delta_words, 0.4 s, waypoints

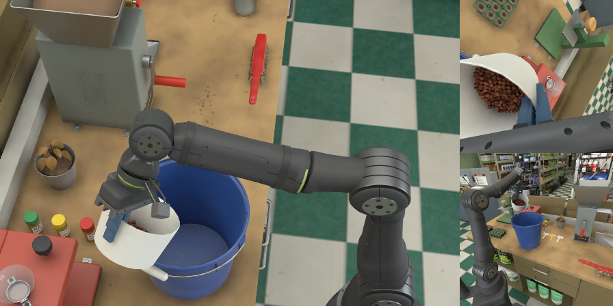R -200 1086 551, -37 83 -41, -56 -55 -61, 3. Camera 2401, 1 83 56, 100 -2 0

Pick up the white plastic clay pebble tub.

R right 28 up 22 away 31 tipnear 19 tipleft 18 close 2
